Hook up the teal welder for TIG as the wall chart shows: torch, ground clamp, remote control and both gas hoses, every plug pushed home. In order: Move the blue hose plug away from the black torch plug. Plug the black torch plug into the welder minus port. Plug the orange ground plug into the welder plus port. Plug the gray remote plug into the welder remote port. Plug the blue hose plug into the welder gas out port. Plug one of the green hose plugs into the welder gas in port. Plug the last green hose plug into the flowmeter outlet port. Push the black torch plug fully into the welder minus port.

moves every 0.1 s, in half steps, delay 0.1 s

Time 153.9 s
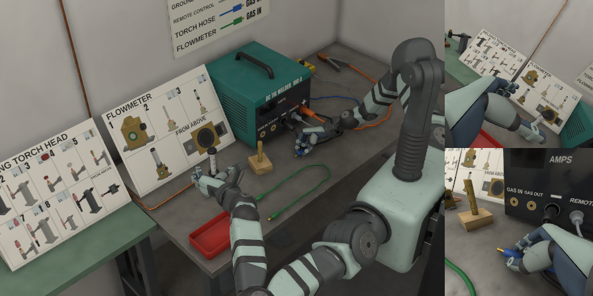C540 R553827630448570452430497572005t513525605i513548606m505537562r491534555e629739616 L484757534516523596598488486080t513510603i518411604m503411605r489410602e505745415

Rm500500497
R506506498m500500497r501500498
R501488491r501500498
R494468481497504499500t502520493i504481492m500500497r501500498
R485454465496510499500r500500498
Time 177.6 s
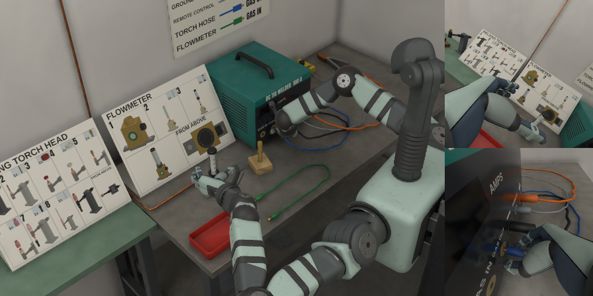C540 R535815646445567550582531548015t513520604i513559605m505536561r492534558e581733595 L484757533516523596598488486080t513510603i518411604m503411605r489410602e505745415

hold
Rr500500499
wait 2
Rr500500499
Rm500501501
hold
Rr500499500
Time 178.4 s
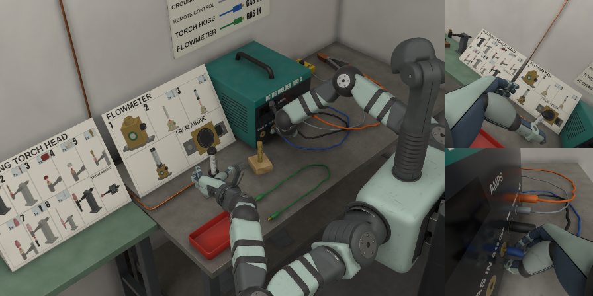C540 R535815646445567550582531548014t513521604i513558605m505537562r492534556e581733595 L484757534516523596598488486080t513510603i518411604m503411605r489410602e505745415

hold
Rm499500501
hold
hold
Rr499500500
Rm500500501
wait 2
Rr501500500
Rm501500501
R504502499
R508500498500496500500
R510498497501494502500
R510498497503494501500
R508498498503494501500m500500499
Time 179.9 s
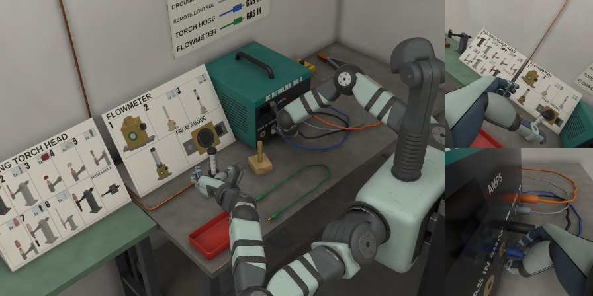C540 R536815646444567549581531550014t513521604i513558605m506537563r492534555e583731595 L484757534516523596598487486080t513510603i518411604m503411605r489410602e505745415

R506498498503492501500
R506498498503492501500
R506498498503492503500
R506500498503492503500
R506498498501492502500
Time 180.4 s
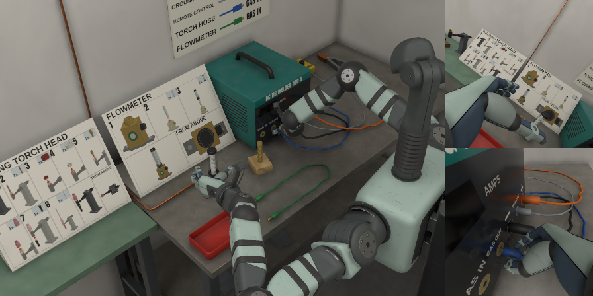C540 R537815645439564546576531557014t513521604i513558605m506537562r492534555e585729597 L484757534516523596598488486080t513510603i518411604m503411605r489410602e505745415

R506498500501494502500
R506498500503494501500
R504498499503494501500
R504500499
hold
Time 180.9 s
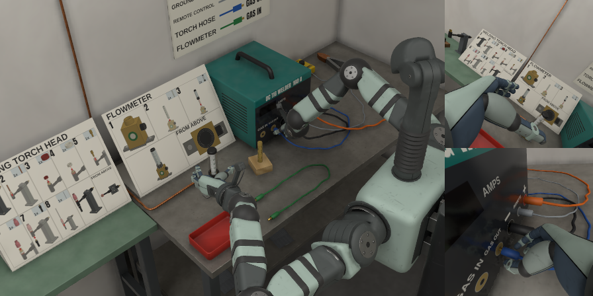C540 R537815645436563544572531562014t513521604i513558605m506537562r492534555e587728598 L484757534516523596598488486080t513510603i518411604m503411605r489410602e505745415

hold
hold
R502498499t500503500i500497500
R502496499t500505500i500495500
Ri500495500
Rt499504500i500495500
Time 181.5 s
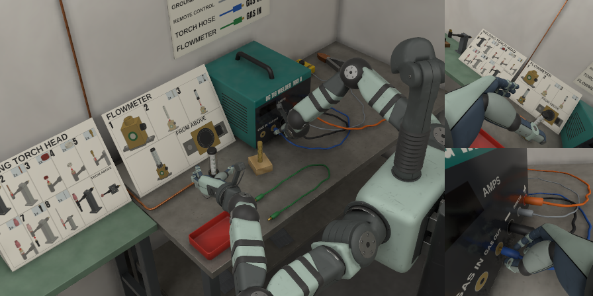C540 R537815645436563544572531562008t513525604i513554605m506536562r492534555e587728598 L484757534516523596598488486080t513510603i518411604m503411605r489410602e505745415

Rt500504500i501495500
Rt500504500i501495500
Rt500501500i500498500
Rt501509497i502490497m499500499r500500499
Rt502518493i503482492m500500497r500500497
Rt502524490i504477489
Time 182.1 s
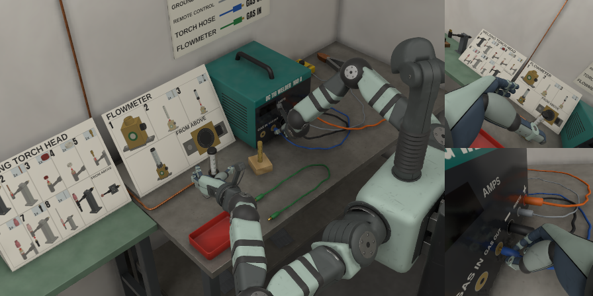C540 R537814644436563544572531562004t513527604i514550606m505537562r492534555e587728598 L484757534516523596598488486080t513510603i518411604m503411605r489410602e505745415

Rm500500497
Ri504478489m500500497r500500498
R503496501494498495500t502516494i503484493r500500498
R501494502491496492500t501510497i501489496m500500497r500500498
R499494503494496495500r500500498
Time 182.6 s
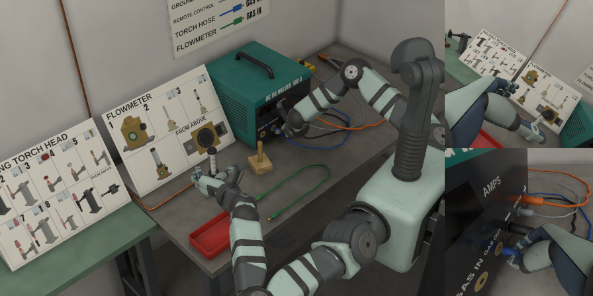C540 R537814645437566541573531562002t513528604i515550605m506537557r492534551e588727598 L484757534516523596598488486080t513510603i518411604m503411605r489410602e505745415

R499496503497498499500t502512496i501486495m500500498r500500498
Rt502511497i501489496m500500498r500501498
Rt503513496i502487495m500500498
Rt503515495i502484494m500501498r500501499
Rt503518494i503482493r500501499
R501498502500502500500t504522491i504479490
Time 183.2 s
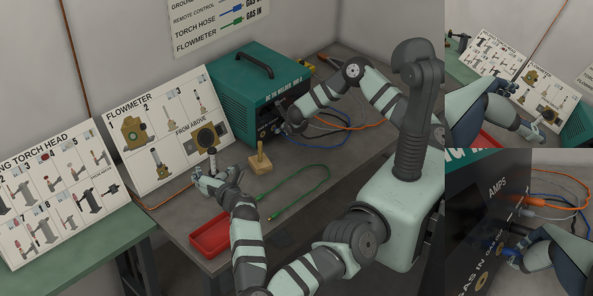C540 R537814645438568539572531562003t512528604i513550605m506537553r492535548e588727598 L484757534516523596598488486080t513510603i518411604m503411605r489410602e505745415

R496496501500506500500t505524489i505476488r500501499
R494496502500512500500
R492498502501514502500
R490502501501514502500
R493502504500512500500
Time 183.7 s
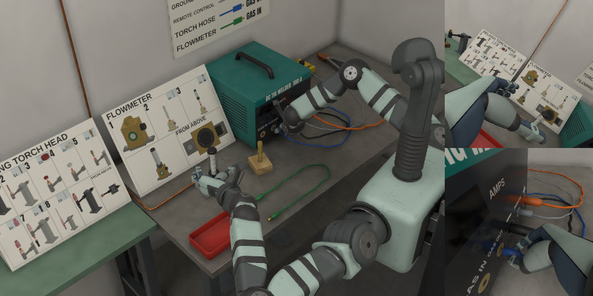C540 R536814645441568544577531555002t512529604i513549605m506538553r492536547e584729596 L484756533516523596598488486080t513510603i518411604m503411605r489410602e505745415

R499500509500510500500
R499496509501508502500
R497494509
R495494506503502501500
R492496502503502501500
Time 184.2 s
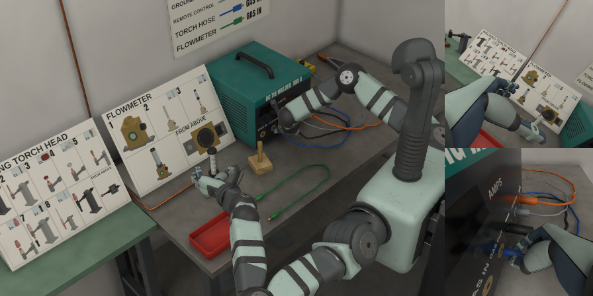C540 R536814645445568548581531550002t510530603i513550605m506538553r492536547e583730595 L484756533516523596598488486080t513510603i518411604m503411605r489410602e505745415

R490500503501502502500
R490502503t505523490
R495500506
R499500509
R499498509
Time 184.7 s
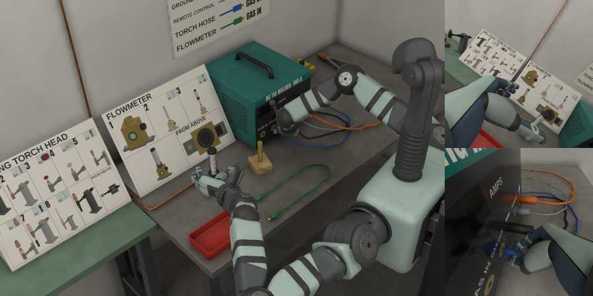C540 R536814645445568549582531549001t509530603i513550605m506538553r492536547e582731595 L484757533516523596598488486080t513510603i518411604m503411605r489410602e505745415

R495496506
hold
hold
R493496504
R491494505501502502500
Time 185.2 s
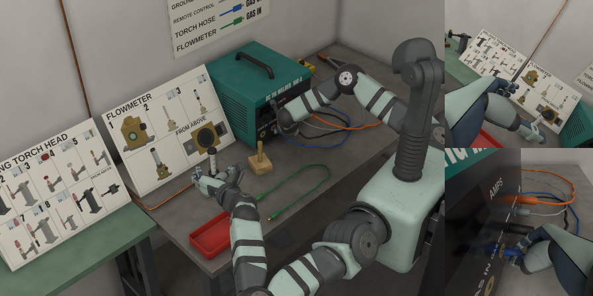C540 R536814646445568549582531549001t508531603i513550605m506538553r492536547e582731595 L484757533516523596598488486080t513510603i518411604m503411605r489410602e505745415

R491498505
R492500507t508521491
R494500508503500501500
R495500512
R495498512
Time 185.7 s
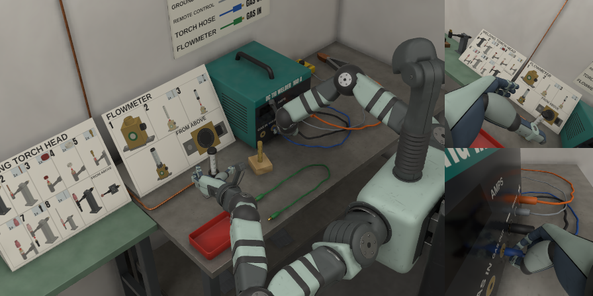C540 R535814646446568549582531548001t508531603i513551605m506538553r492536547e581732594 L484756533516523596598488486080t513510603i518411604m503411605r489410602e505745415

R495494512
R493494511
R490496507
R487498506
R490500507
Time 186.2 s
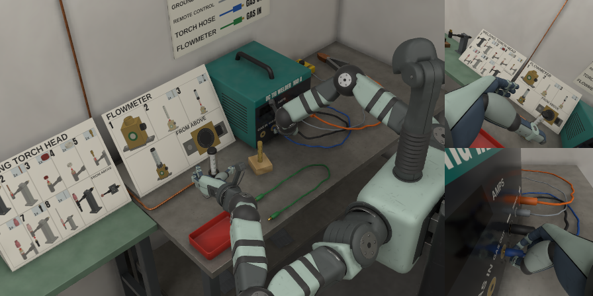C540 R535814646446568550583530547000t507532602i513551605m506538553r492536547e581732594 L484756533516523596598488486080t513510603i518411604m503411605r489410602e505745415

R493500511
R493500513
R497494511
R499488509
hold
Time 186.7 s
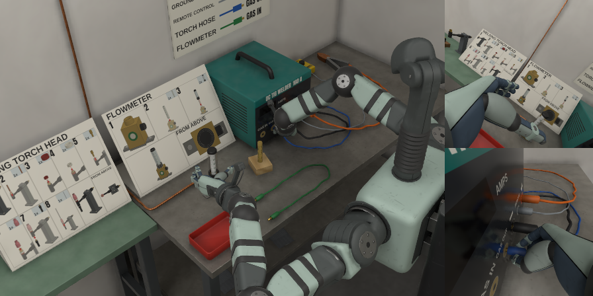C540 R534815647446569549582531548000t508535602i514548605m506538553r492536547e581733594 L484757534516523596598487486080t513510603i518411604m503411605r489410602e505745415

R496488508
hold
hold
R499494504
R501498502
hold
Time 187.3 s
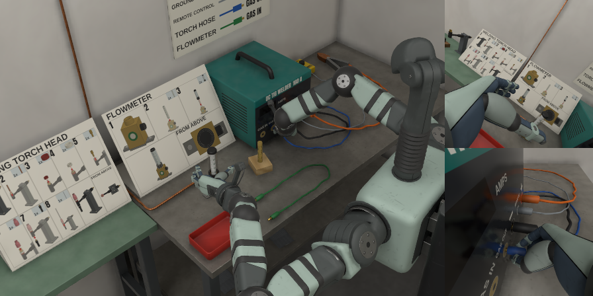C540 R534815647446568549582531548000t508535602i514547604m506538553r492536547e581733594 L484757534516523596598488486080t513510603i518411604m503411605r489410602e505745415

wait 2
Rt506515494i504481491m500500501
Rt505504499i502492497m500498503r500499504
Rt504491502i499506500m500500505
Rt504487503i499510501m500500505r500498508
Rt504486502i499510501m500500504r500498507
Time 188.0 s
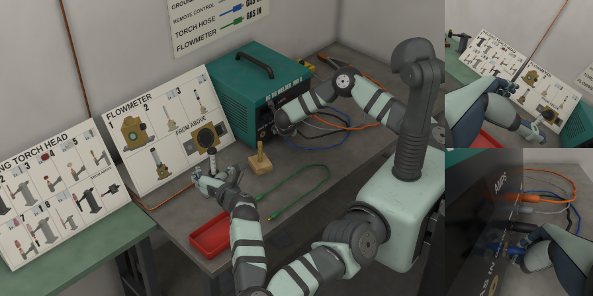C540 R534815647446568549582531548002t511530603i513551605m506537557r492535550e581733594 L484757534516523596598488486080t513510603i518411604m503411605r489410602e505745415

Rt502491501i500507501m500500502r499500507
Rt501497500i500502500m500500502
Rt500501500
Rm500500502
Ri500499500m499500502
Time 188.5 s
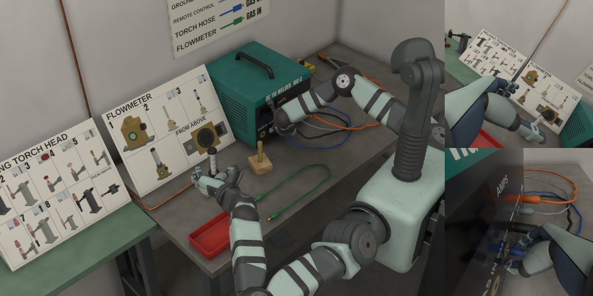C540 R534815647446568550582531548014t513521605i513558605m505536561r491534557e581732594 L484757533516523596598488486080t513510603i518411604m503411605r489410602e505745415

Rm499500503
R503502501
Rm500500503r501500500
hold
Rm500501502r501500499
Rm500501502r500500499
hold
Rm500501502
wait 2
Rr500500499
Rm500501502
hold
Rr499500500
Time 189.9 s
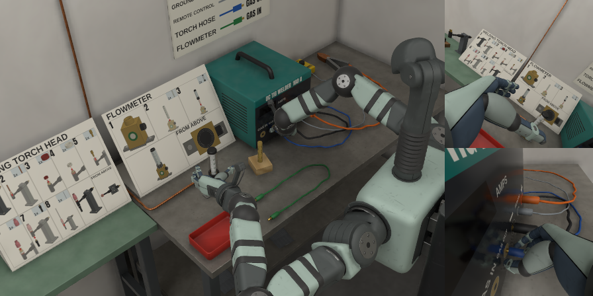C540 R534814647446568550582531548014t513521605i513558605m505536562r492534556e581732594 L484757533516523596598488486080t513510603i518411604m503411605r489410602e505745415

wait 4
Rr501500501
hold
hold
hold
Rm499501502
R504502501
R510500499501498502500
R513498496501494502500m500501501
R513496494501492502500
R511494494503492501500m500500499
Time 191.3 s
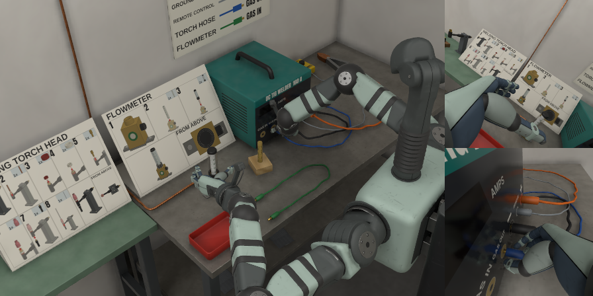C540 R536814646444567548581531550014t513521605i513558605m505537564r492534556e582731595 L484757534516523596598487486080t513510603i518411604m503411605r489410602e505745415

R509496495503492501500
R509496495503490503500m500499499
R509496495503490503500
R507498496501494502500
R506500498500498500500
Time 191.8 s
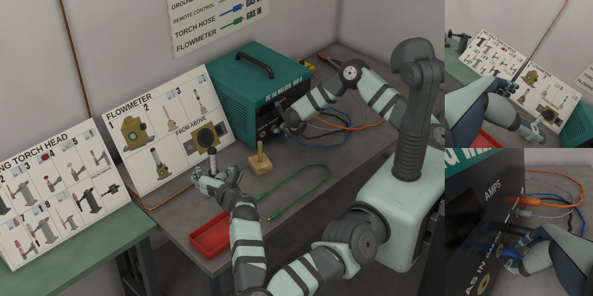C540 R537814645439565545575531558014t513521605i513557605m505537563r492534556e586728597 L484757534516523596598488486080t513510603i518411604m503411605r489410602e505745415

hold
R502498499
hold
Rt500503500i500497500
Rt500505500i500495500
Ri500495500
Rt499505500i500494500
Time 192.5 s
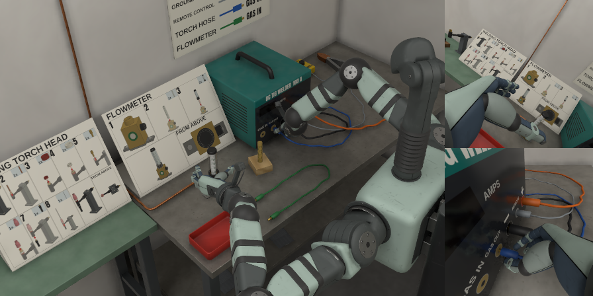C540 R537813645439565545575531558009t513524605i513554606m505537562r492534556e586728597 L484757534516523596598488486080t513510603i518411604m503411605r489410602e505745415

Rt499505500i500494500
Rt499505500
Rt501508497i501492497m500500499r500500499
Rt502516494i503483493m501500497r500500497
Rt503524489i505476488
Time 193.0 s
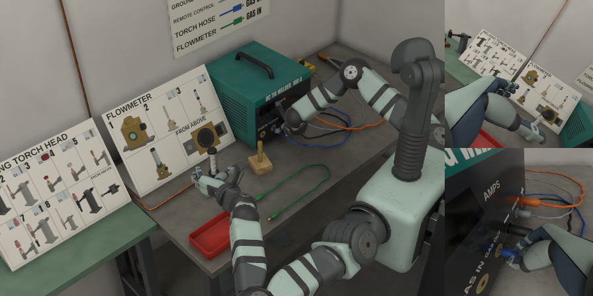C540 R537813645439565545575531558003t513527605i513550606m505537562r492534555e586728597 L484757534516523596598488486080t513510603i518411604m503411605r489410602e505745415

R502500499t503523490m500500497r500500497
Rt503524490m500500497r500500498
Rr500500498
Rm500500497r500500498
hold
Rm500500497r500500498
hold
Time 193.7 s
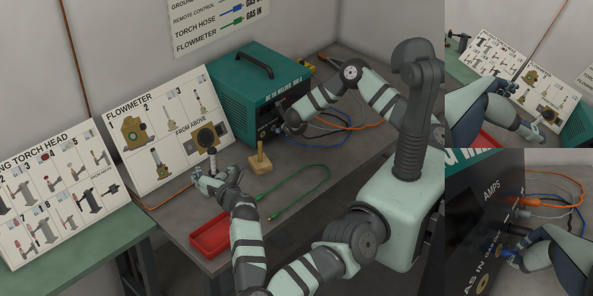C540 R537813645439565545575531558002t513528604i513549605m506537555r492534549e586728597 L484757534516523596598488486080t513510603i518411604m503411605r489410602e505745415

Rm500500498r500501498
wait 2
Rm500501499r499501499
hold
R501498502497498499500
R499496503495500497500
R499496503497502497500
R499498503499504498500
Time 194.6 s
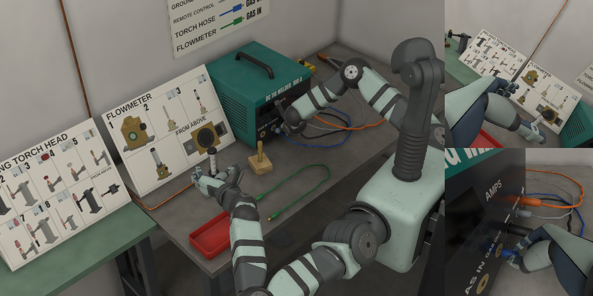C540 R537813645440567543576531557003t512528604i513549605m506538553r491536547e586728597 L484757534516523596598488486080t513510603i518411604m503411605r489410602e505745415

R499498503
hold
hold
R497498503500504500500
R495496504500508500500t505524489i505476488r500501499
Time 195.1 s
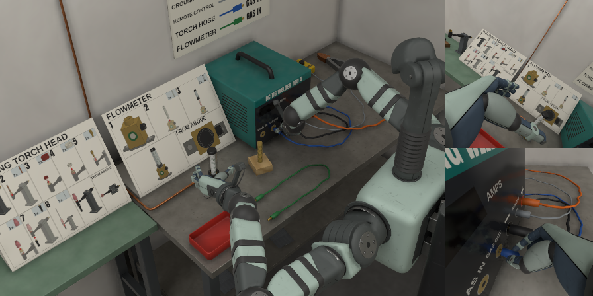C540 R537813645442568545578530555003t512529604i513549605m506538553r491536547e585728596 L484757534516523596598488486080t513510603i518411604m503411605r489410602e505745415

R492498502501508502500
R492500502501508502500
R494500508501508502500
R497500509501508502500
R497498511
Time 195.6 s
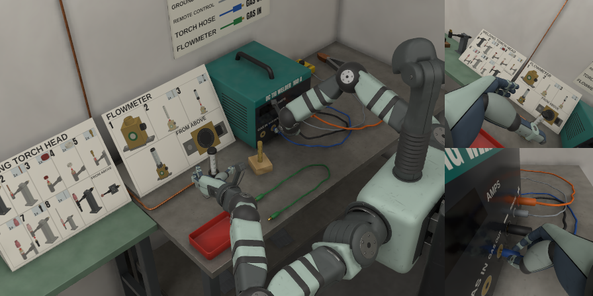C540 R537813645445568549582531549002t511530604i513550605m506538553r491537546e583730595 L484756533516523596598488486080t513510603i518411604m503411605r489410602e505745415

R495496510500504500500
R492496509
R491498505
R491500505t509522490
R492502507
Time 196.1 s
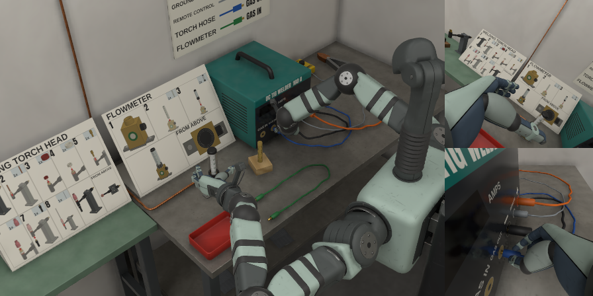C540 R536813645447568550583531547001t510531603i513550605m506538553r491537546e582730594 L484756533516523596598488486080t513510603i518411604m503411605r489410602e505745415

R494502508
R497500509
R495500510
hold
hold
R495498510500500500500
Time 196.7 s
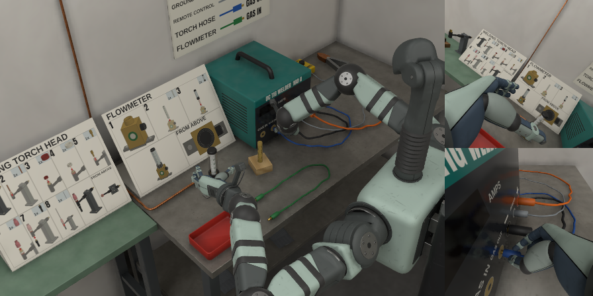C540 R536813645447568550583531547001t510531603i513550605m506538553r491537546e582731594 L484756533516523596598488486080t513510603i518411604m503411605r489410602e505745415

R495496510497500499500t510522491
R495496512497500499500
R495496512497498499500
R495496512
R495498512500500500500
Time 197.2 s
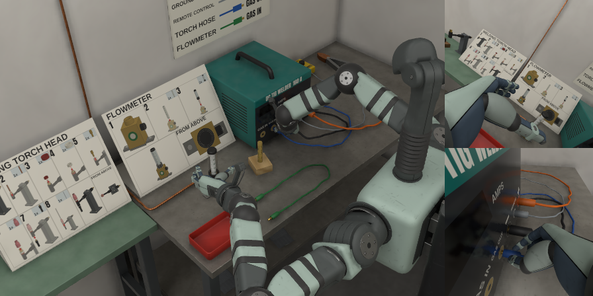C540 R536812645448571547583530547001t510530603i513550605m506538553r491537546e582730594 L484756533516523596598488486080t513510603i518411604m503411605r489410602e505745415

R493498511
R493500511
hold
hold
Rt511526488i506471485
R493502511503500503500t512529485i507468482
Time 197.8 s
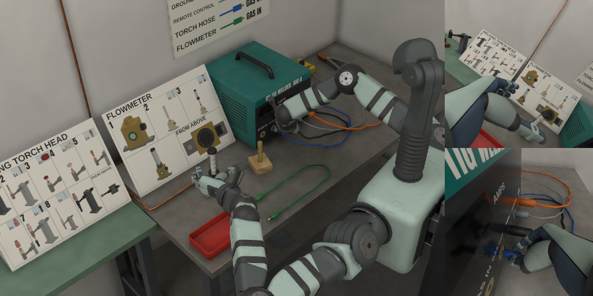C540 R536812646448572547583530547001t510530603i513550605m506538553r491537546e582730594 L484756533516523596598488486080t513510603i518411604m503411605r489410602e505745415

R493502511503502503500t512530484i508467481
R491502511503502503500
R491500511503502503500
R491496511503504503500
R492496515
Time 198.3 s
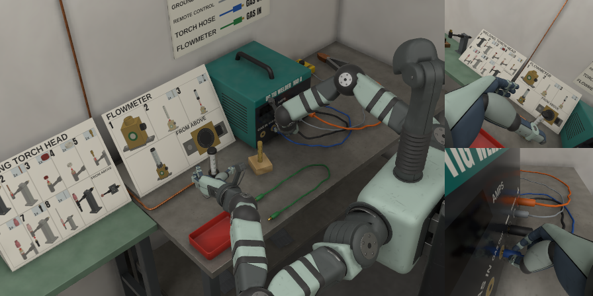C540 R536812646448570549584530545001t511531603i513550605m506538553r491537546e581731594 L484756533516523596598488486080t513510603i518411604m503411605r489410602e505745415

R494500514501502502500
R497502509
R494508500498500501500t496519489i505475484
R487502493t493509495i504482488
R486500490t493503499i503487493r500500501
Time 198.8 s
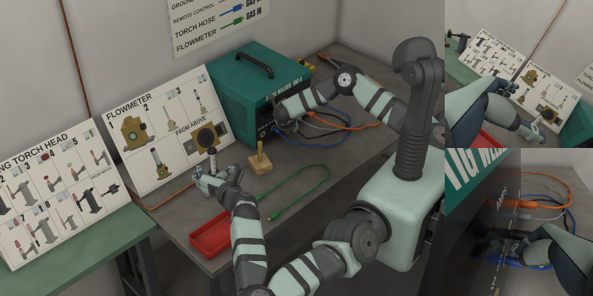C540 R536812649449570550585530544000t523549596i515537601m506538553r491537546e581732594 L484756534516524596598488486080t513510603i518411604m503411605r489410602e505745415

Rt492499501i502491496m500500501r500499501
Rt491495503i501496498m500499502r500499502
R489504493t490490505i500499500m500499503r500499502
Rt490485507i499506502m500500501r500500501
Rt490485506i498506503m500500501r500500501
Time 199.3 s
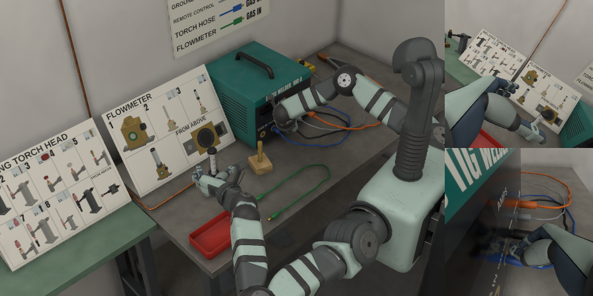C540 R536812649449570551585530544000t523546598i515539602m506537555r491535549e581732594 L484756534516523596598488486080t513510603i518411604m503411605r489410602e505745415

Rm500500501
Rt492488503r501499501
Rm500500501r501499501
Rt495495501i500496498m500500501r500499502
R501498496t495493503i500500499m500500502r500500502
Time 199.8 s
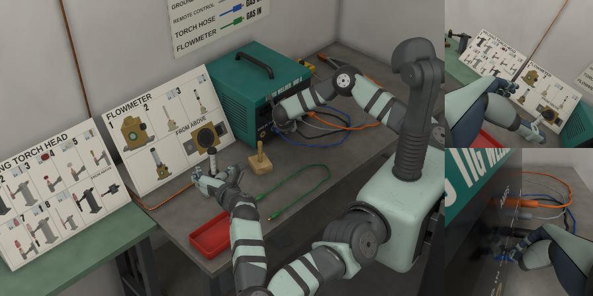C540 R535812648449570550585530544000t519539600i514546605m506537557r492534550e581732594 L484757534516523596598488486080t513510603i518411604m503411605r489410602e505745415

R505496496t494487504i499507500m500499503r500500504
R505496494500500500500t494483504i499511500m500499504r500499504
R504498492t494484504i499510501
R506498494
R505498496500498500500m500500502r500500501
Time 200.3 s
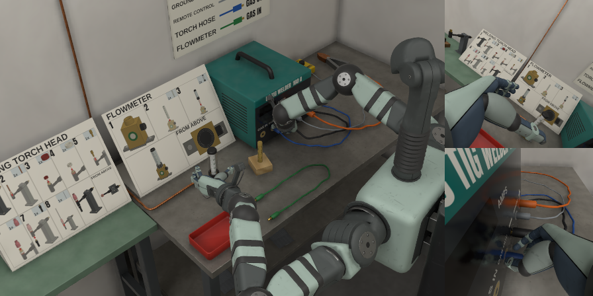C540 R535811647449570550584530544012t513521605i513557606m506536561r492533555e581730594 L484757533516523596598487486080t513510603i518411604m503411605r489410602e505745415

R505502496503492501500t500499500i500501500
R506502498504484505500
R506502500504480505500
R506502500506482505500
R506504498503488503500
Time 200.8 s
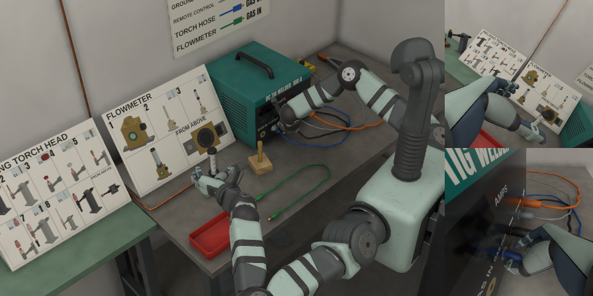C540 R536812646440566545577531556014t513521605i513558606m506536563r492534556e586728596 L484757534516523596598488486080t513510603i518411604m503411605r489410602e505745415

R504504499
hold
hold
hold
R502502499t500503500i500497500
R502504499t500506500i500494500
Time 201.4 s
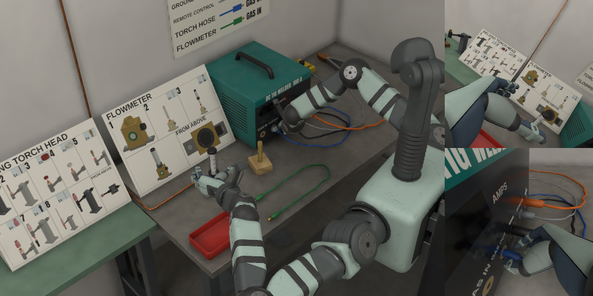C540 R536813646439566544575531558014t513521605i513557606m506536563r492534556e586728597 L484757534516523596598488486080t513510603i518411604m503411605r489410602e505745415

R502504499t500506500i500494500
Rt500506500i501494500
Rt500505500i501494500
Rt500501500i501496500
Rt500509497i501491497m500500499r500500499
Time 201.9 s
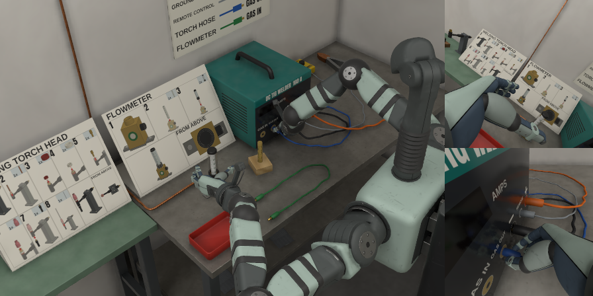C540 R536814646439566544575531558005t513526605i513551606m506536563r492534556e586728597 L484757534516523596598488486080t513510603i518411604m503411605r489410602e505745415

Rt502517494i503484493m500500497r500500497
Rt502523491i504479490
Rt502522491m500500497
Rt502522491i503478490m500500497r500500498
Rr500500498
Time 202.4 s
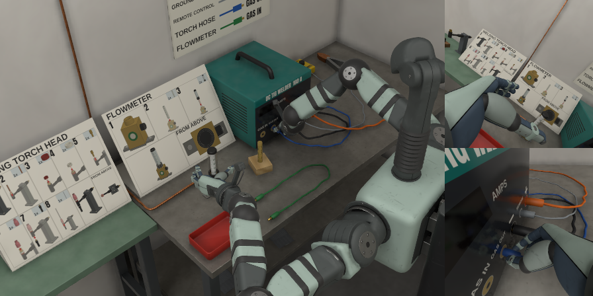C540 R536814646439566544575531558002t513528604i513549605m506536559r492534552e586728597 L484757534516523596598488486080t513510603i518411604m503411605r489410602e505745415

R500498500500504500500m500500497r500500498
R499498503500508500500
R497498503500508500500i502478490m500500497r500500498
R495498504500508500500
R499498503501500502500
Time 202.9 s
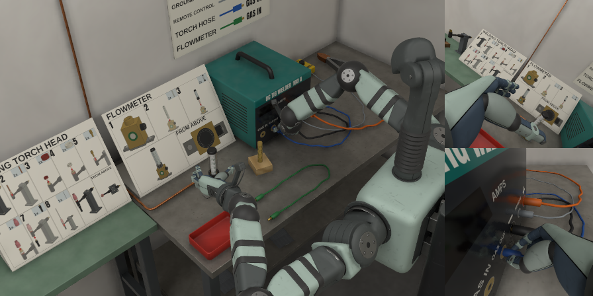C540 R536813646442567547579531553002t511529604i514550606m506536554r492534549e584730596 L484756533516523596598488486080t513510603i518411604m503411605r489410602e505745415

R504500499501492502500t505521492m500501499r500501498
R508500498500492500500
R509498495500494500500
R509498495500496500500
R507500496500498500500m500501499r500501499
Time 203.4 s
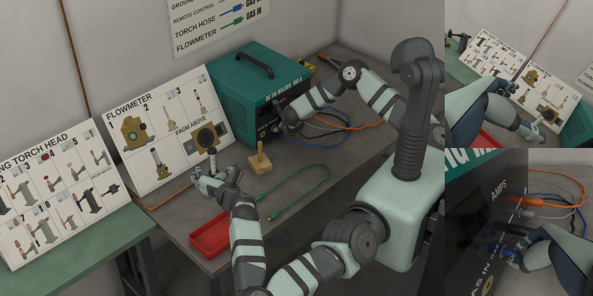C540 R536814646439566544576531557003t513528605i514549606m506537553r492535548e586728597 L484757534516524596598487486080t513510603i518411604m503411605r489410602e505745415

hold
hold
R504498499t502517494i502484493r500501500
Rt501506498i501494498r500500501
R504500499t501500500i501500500
Rt501499500i501501500r500499500
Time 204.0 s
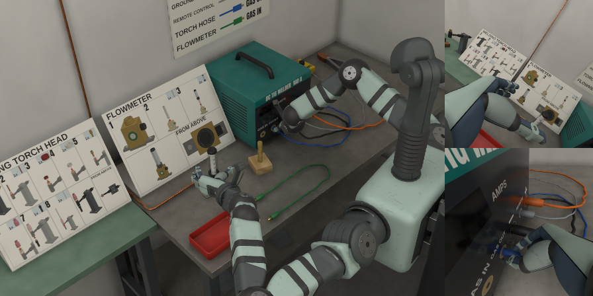C540 R536814646439566544575531558005t513527605i514550606m506538553r492536547e586728597 L484757534516523596598488486080t513510603i518411604m503411605r489410602e505745415

Ri500501500
Rt500500499
Rt500498500i500503500
Rt499494500i499506500m500499503r500499502
Rt499494500i499506500m500500505r500499504
Rt499497500m500500505r500499505
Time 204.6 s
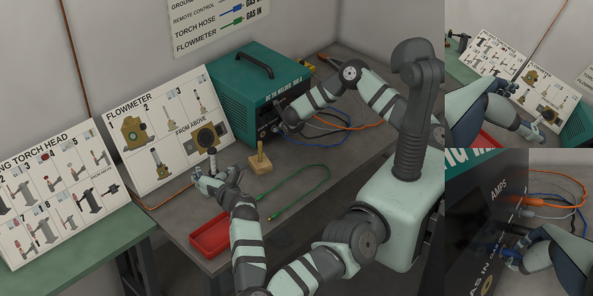C540 R536814646439566544575531558012t513522605i513555606m506537554r492534548e586728597 L484757534516523596598488486080t513510603i518411604m503411605r489410602e505745415

Rm499500505r500499505
R504494499m499500502r500500504
R510480493t500501500m500500502r500500503
R518464484m500500502
R525454473
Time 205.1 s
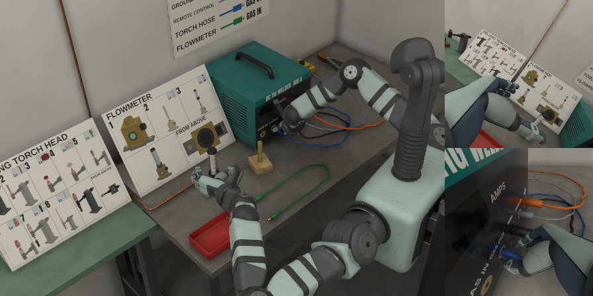C540 R537811645439566544575531558015t513521605i513558606m505537560r492534555e588725597 L484757534516523596598488486080t513510603i518411604m503411605r489410602e505745415

R530452463500498500500
R534458454504490499500m500500501
R530466449505480496500
R520482452505472494500
R511496457506468494500m500499501
